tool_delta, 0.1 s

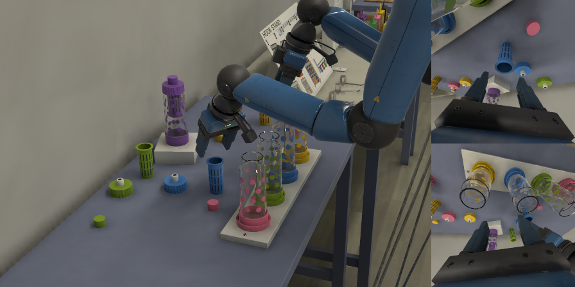R 130 575 1438, -36 93 2, -5 0 -100, 62. L -32 668 1348, -24 88 40, -86 0 -51, 62. Base. Camera 793, -2 44 90, 100 4 0

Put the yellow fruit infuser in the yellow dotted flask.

R501451515504498511500 L500500500 B500500500
